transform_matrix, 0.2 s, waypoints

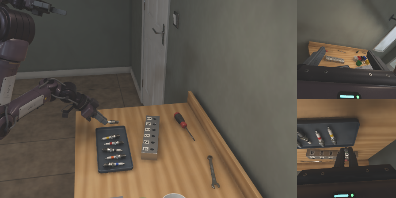R 399 -252 935, 49 -44 -75, 66 75 0, 9. L 487 78 1343, 15 -99 -7, -89 -17 43, 110. Camera -401 -988 1673, 73 47 -50, 55 -83 3
right matrix: -0.563 0.663 0.493 0.399 0.497 0.749 -0.438 -0.252 -0.660 -0.001 -0.751 0.935; gripper: 0.009
left matrix: 0.434 -0.888 0.153 0.487 0.003 -0.168 -0.986 0.078 0.901 0.428 -0.070 1.343; gripper: 0.110

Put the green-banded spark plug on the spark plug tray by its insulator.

right matrix: -0.521 0.670 0.529 0.397 0.472 0.742 -0.476 -0.252 -0.712 0.002 -0.703 0.917; gripper: 0.000
left matrix: 0.433 -0.888 0.153 0.487 0.003 -0.168 -0.986 0.078 0.901 0.427 -0.071 1.343
